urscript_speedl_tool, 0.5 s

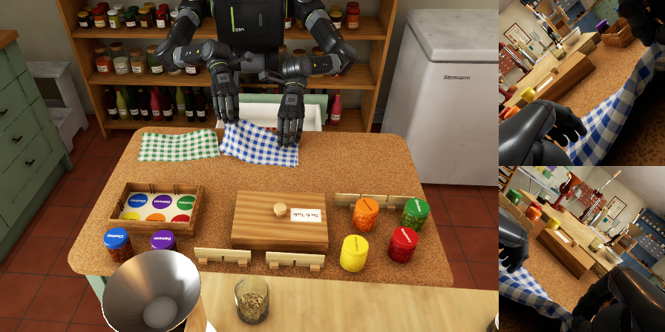R -67 641 953, 10 91 -40, 20 -41 -89, 0, tips 15 44 122, 19 57 126, 4 56 125, -13 51 122, -28 52 109. L 82 706 930, -6 96 -28, 20 28 94, 51, tips 14 -14 124, 21 -80 125, 4 -80 126, -13 -81 121, -28 -82 109. Base. Camera 1590, -2 66 75, 100 3 0

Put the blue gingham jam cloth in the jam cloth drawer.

speedl(in_tool([0.000, 0.000, 0.000, 0.00, 0.00, 0.00]), a=5) # right
rq_move(255) # right
set_thumb([0.000, 0.000, 0.000]) # right
set_index([0.000, 0.000, 0.000]) # right
set_middle([0.000, 0.000, 0.000]) # right
set_ring([0.000, 0.000, 0.000]) # right
set_little([0.000, 0.000, 0.000]) # right
speedl(in_tool([-0.001, 0.000, 0.002, -0.01, 0.00, 0.00]), a=5) # left
rq_move(148) # left
set_thumb([0.000, -0.008, 0.001]) # left
set_index([0.000, 0.007, 0.000]) # left
set_middle([0.000, 0.009, -0.002]) # left
set_ring([0.000, 0.008, 0.000]) # left
set_little([0.002, 0.008, 0.000]) # left
set_base([0.000, 0.000, 0.000])
